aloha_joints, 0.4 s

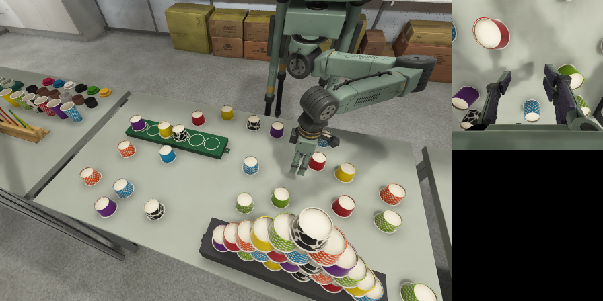R joints -68 103 79 115 -107 -94 41, 650 60 908, 1 0 -100, 100 0 1, 62. Torso joints 608. Base. Camera 1114 6 1517, -57 -25 -78, -33 94 -7
[-1.183, 1.802, 1.371, 2.010, -1.861, -1.644, 0.709, 0.51, 0.608, 0.000, 0.000, 0.000]

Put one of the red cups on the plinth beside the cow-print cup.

[-1.181, 1.804, 1.371, 2.011, -1.861, -1.645, 0.706, 0.51, 0.608, 0.031, 0.074, 0.001]
